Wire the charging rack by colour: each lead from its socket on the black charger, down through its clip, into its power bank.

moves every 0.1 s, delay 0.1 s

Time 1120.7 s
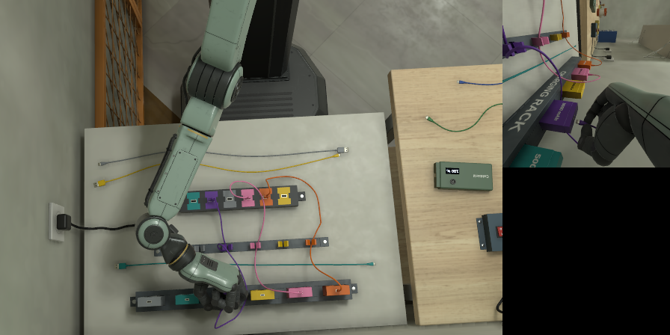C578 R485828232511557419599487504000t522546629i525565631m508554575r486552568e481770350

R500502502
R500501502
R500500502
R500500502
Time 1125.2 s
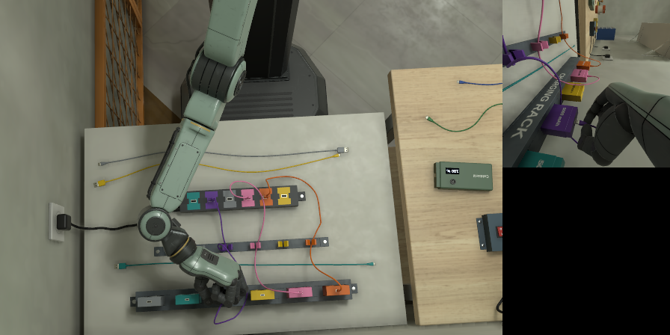C578 R485828236509557418599485501000t522546629i525565631m508554575r486552568e483774355

hold
hold
R500501500499497499500
R500501501498495497500
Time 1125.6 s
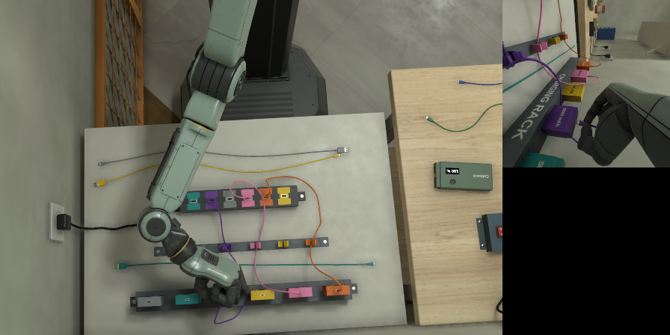C578 R486828236510557418599485502000t522546629i525565631m508554575r486552568e483773354

R500500501498496497500
hold
R500501500
hold
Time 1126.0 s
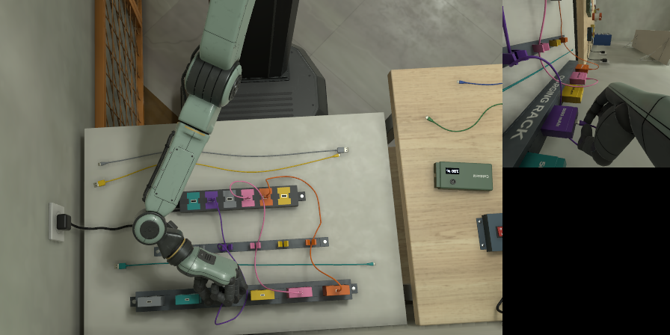C578 R486828236516555418598482507000t522546629i525565631m508554575r486552568e481772352

hold
hold
hold
hold
